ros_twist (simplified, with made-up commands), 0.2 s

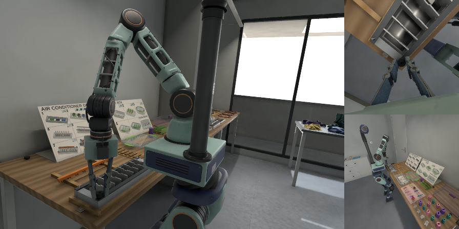R 199 259 837, 0 1 -100, -57 -82 0, 24. Base. Camera -252 676 1211, 44 -88 -17, -89 -46 8

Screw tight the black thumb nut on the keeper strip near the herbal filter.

twist: {linear: {x: 0.000, y: 0.000, z: 0.000}, angular: {x: 0.01, y: -0.01, z: -2.19}}
gripper: {position: 0.000}
cmd_vel: {linear: {x: 0.000, y: 0.000}, angular: {z: 0.00}}
